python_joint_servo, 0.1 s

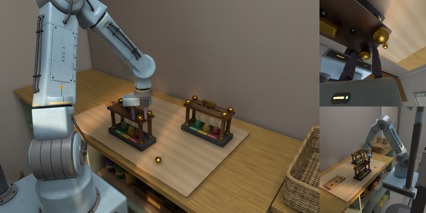R joints -49 26 -49 128 20 46 98, 432 61 165, 0 0 -100, 73 -68 0, 36. Torso joints 571. Base. Camera -135 -514 614, 67 59 -45, 65 -76 -1
arm.servo_j([-0.856, 0.450, -0.863, 2.228, 0.342, 0.801, 1.713])
arm.gripper.move(0.036)
torso.move(0.571)
base.move(0.000, 0.000, 0.000)

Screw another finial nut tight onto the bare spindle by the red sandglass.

arm.servo_j([-0.750, 0.409, -0.704, 2.215, 0.253, 0.766, 1.349])
